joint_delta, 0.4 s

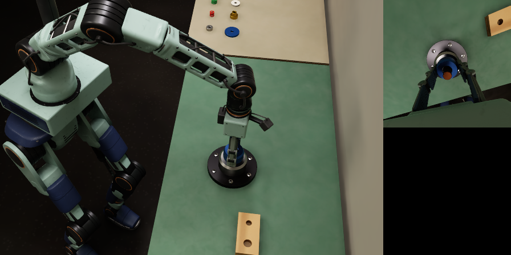R joints 6 46 32 89 -29 53 -164, 564 146 83, 1 0 -100, 33 -94 0, 58. Torso joints 394. Camera 887 -570 1138, -35 53 -77, 84 55 0

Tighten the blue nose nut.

R501500501500501500500487
